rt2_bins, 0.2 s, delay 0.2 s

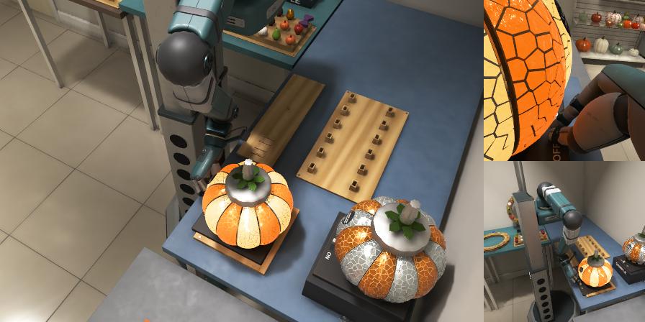R 120 -330 22, 46 -38 -81, -50 -86 12, 0, tips 15 40 124, 17 51 125, 6 43 68. Base. Camera 419 -863 978, -23 56 -79, 92 38 0

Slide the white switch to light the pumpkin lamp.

0 128 128 128 128 128 128 255 129 135 126 129 121 125 128 129 127 128 128 128
